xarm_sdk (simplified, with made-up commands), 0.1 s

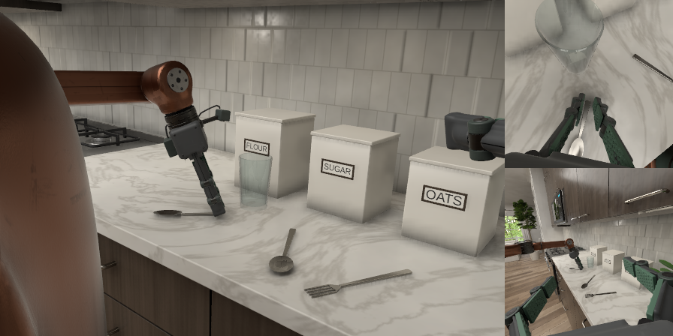R 504 -206 312, 52 85 -7, 84 -50 21, 138. L 746 360 27, 27 -25 -93, -69 -73 0, 21. Camera 91 -266 352, 75 61 -26, 64 -77 4
right.set_servo_cartesian([504.1, -205.5, 312.3, 108.4, -77.1, 130.6])
right.set_gripper_position(850)
left.set_servo_cartesian([746.3, 360.3, 26.8, 180.0, -21.6, -43.4])
left.set_gripper_position(130)

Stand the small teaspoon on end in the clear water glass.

left.set_servo_cartesian([746.6, 360.4, 21.4, 180.0, -21.7, -43.4])
